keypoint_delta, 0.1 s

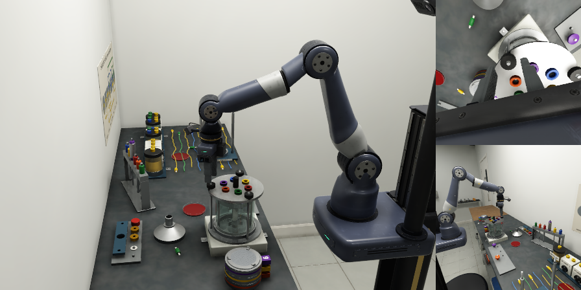R -20 617 1193, 0 100 0, 32 0 95, 40. Base. Camera 1713, 0 39 92, 100 0 0

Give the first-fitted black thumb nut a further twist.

R500508499504501499493500502 B500500500
